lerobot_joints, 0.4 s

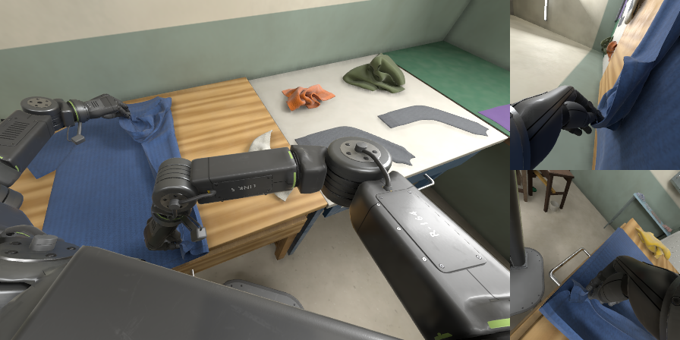R joints 76 -17 -96 96 -95 64 160, 201 227 170, 11 -13 -99, -66 73 -17, 0, tips 10 37 105, 18 44 106, 2 45 106, -11 38 102, -23 40 92. L joints 24 72 -22 56 140 -52 -107, 540 583 197, 58 4 -81, -60 69 -40, 0, tips 11 -49 101, 19 -39 104, 3 -41 106, -11 -38 102, -23 -40 92. Torso joints 661. Base. Head 14 54. Camera 123 22 640, 56 14 -82, 25 -97 0
{"right_j1.pos": 76.0, "right_j2.pos": -17.0, "right_j3.pos": -95.7, "right_j4.pos": 96.5, "right_j5.pos": -94.6, "right_j6.pos": 64.2, "right_j7.pos": 160.2, "right_grip.pos": 0, "right_thumb_x.pos": 9.6, "right_thumb_y.pos": 36.8, "right_thumb_z.pos": 104.6, "right_index_x.pos": 18.0, "right_index_y.pos": 43.6, "right_index_z.pos": 105.9, "right_middle_x.pos": 1.7, "right_middle_y.pos": 45.3, "right_middle_z.pos": 105.8, "right_ring_x.pos": -10.8, "right_ring_y.pos": 38.5, "right_ring_z.pos": 102.4, "right_little_x.pos": -22.7, "right_little_y.pos": 39.7, "right_little_z.pos": 92.2, "left_j1.pos": 23.7, "left_j2.pos": 71.8, "left_j3.pos": -22.2, "left_j4.pos": 55.9, "left_j5.pos": 139.5, "left_j6.pos": -51.6, "left_j7.pos": -107.5, "left_grip.pos": 0, "left_thumb_x.pos": 11.4, "left_thumb_y.pos": -49.0, "left_thumb_z.pos": 101.1, "left_index_x.pos": 18.7, "left_index_y.pos": -39.2, "left_index_z.pos": 104.5, "left_middle_x.pos": 3.2, "left_middle_y.pos": -41.3, "left_middle_z.pos": 106.5, "left_ring_x.pos": -10.6, "left_ring_y.pos": -38.3, "left_ring_z.pos": 102.3, "left_little_x.pos": -22.8, "left_little_y.pos": -39.9, "left_little_z.pos": 92.1, "t1.pos": 661.0, "forward.pos": 0.0, "left.pos": 0.0, "turn_left.pos": 0.0, "pan.pos": 14.4, "tilt.pos": 54.5}

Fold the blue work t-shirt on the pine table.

{"right_j1.pos": 77.2, "right_j2.pos": -15.2, "right_j3.pos": -92.7, "right_j4.pos": 98.9, "right_j5.pos": -94.1, "right_j6.pos": 67.6, "right_j7.pos": 160.8, "right_grip.pos": 0, "right_thumb_x.pos": 17.8, "right_thumb_y.pos": 71.2, "right_thumb_z.pos": 84.6, "right_index_x.pos": 15.8, "right_index_y.pos": 22.6, "right_index_z.pos": 95.4, "right_middle_x.pos": 4.2, "right_middle_y.pos": 34.0, "right_middle_z.pos": 99.6, "right_ring_x.pos": -10.5, "right_ring_y.pos": 37.9, "right_ring_z.pos": 101.7, "right_little_x.pos": -22.6, "right_little_y.pos": 39.7, "right_little_z.pos": 92.2, "left_j1.pos": 32.4, "left_j2.pos": 78.1, "left_j3.pos": -29.2, "left_j4.pos": 73.3, "left_j5.pos": 125.2, "left_j6.pos": -42.3, "left_j7.pos": -83.0, "left_grip.pos": 0, "left_thumb_x.pos": 17.5, "left_thumb_y.pos": -72.8, "left_thumb_z.pos": 85.1, "left_index_x.pos": 14.8, "left_index_y.pos": -21.4, "left_index_z.pos": 94.9, "left_middle_x.pos": 4.3, "left_middle_y.pos": -28.9, "left_middle_z.pos": 99.5, "left_ring_x.pos": -10.6, "left_ring_y.pos": -38.3, "left_ring_z.pos": 102.3, "left_little_x.pos": -22.7, "left_little_y.pos": -39.9, "left_little_z.pos": 92.1, "t1.pos": 660.7, "forward.pos": 0.0, "left.pos": 0.0, "turn_left.pos": 0.0, "pan.pos": 14.4, "tilt.pos": 54.5}
